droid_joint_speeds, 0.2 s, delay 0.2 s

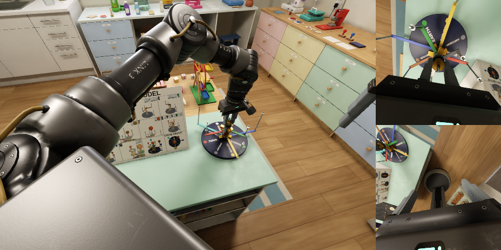R joints 156 10 -133 109 -41 52 -173, 441 -121 471, 0 0 -100, 0 -100 0, 110. L joints 102 11 -133 70 -54 24 -153, 634 198 139, 0 0 -100, -82 57 0, 27. Torso joints 748. Base. Head 36 48. Camera 114 46 682, 54 39 -74, 59 -81 0

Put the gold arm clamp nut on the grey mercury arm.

[0.00, 0.00, 0.00, 0.00, 0.00, 0.00, 0.00, 0.00, 0.00, 0.02, 0.02, 0.02, 0.02, -0.02, 0.02, 0.66, 0.000, 0.000, 0.000, 0.00, 0.00, 0.00]
